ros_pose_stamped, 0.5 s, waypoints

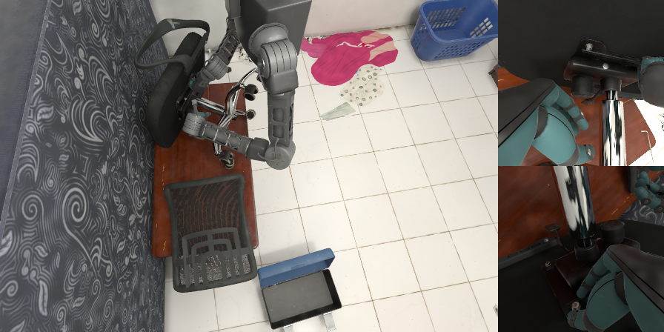R 288 -95 688, 29 -84 -46, 51 54 -67, 11, tips 15 29 125, 15 65 125, 6 44 74, -10 40 66. L 289 96 667, -69 -38 -62, -73 42 55, 22, tips 15 -29 124, 21 -66 126, 4 -66 125, -12 -66 122. Base. Camera 322 794 1839, -12 -32 -94, -95 32 1
right_pose: {position: {x: 0.2876, y: -0.0949, z: 0.6880}, orientation: {x: 0.164, y: 0.837, z: -0.452, w: 0.261}}
right_gripper: {position: 0.0107}
right_thumb: {thumb_x: 0.0151, thumb_y: 0.0289, thumb_z: 0.1245}
right_index: {index_x: 0.0150, index_y: 0.0654, index_z: 0.1251}
right_middle: {middle_x: 0.0059, middle_y: 0.0437, middle_z: 0.0741}
right_ring: {ring_x: -0.0098, ring_y: 0.0402, ring_z: 0.0660}
left_pose: {position: {x: 0.2893, y: 0.0957, z: 0.6670}, orientation: {x: 0.537, y: -0.724, z: -0.058, w: 0.430}}
left_gripper: {position: 0.0223}
left_thumb: {thumb_x: 0.0152, thumb_y: -0.0285, thumb_z: 0.1243}
left_index: {index_x: 0.0210, index_y: -0.0656, index_z: 0.1257}
left_middle: {middle_x: 0.0041, middle_y: -0.0660, middle_z: 0.1252}
left_ring: {ring_x: -0.0124, ring_y: -0.0662, ring_z: 0.1217}
base: {forward: 0.0000, left: 0.0000, turn_left: 0.000}

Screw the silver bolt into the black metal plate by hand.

right_pose: {position: {x: 0.2859, y: -0.0979, z: 0.6884}, orientation: {x: 0.160, y: 0.834, z: -0.463, w: 0.256}}
right_gripper: {position: 0.0095}
right_thumb: {thumb_x: 0.0152, thumb_y: 0.0314, thumb_z: 0.1245}
right_index: {index_x: 0.0149, index_y: 0.0632, index_z: 0.1251}
right_middle: {middle_x: 0.0062, middle_y: 0.0436, middle_z: 0.0738}
right_ring: {ring_x: -0.0098, ring_y: 0.0402, ring_z: 0.0656}
left_pose: {position: {x: 0.2880, y: 0.0932, z: 0.6667}, orientation: {x: 0.536, y: -0.724, z: -0.058, w: 0.431}}
left_thumb: {thumb_x: 0.0152, thumb_y: -0.0282, thumb_z: 0.1244}
left_index: {index_x: 0.0209, index_y: -0.0656, index_z: 0.1258}
left_middle: {middle_x: 0.0041, middle_y: -0.0657, middle_z: 0.1244}
left_ring: {ring_x: -0.0125, ring_y: -0.0656, ring_z: 0.1217}
base: {forward: 0.0000, left: -0.0001, turn_left: 0.000}
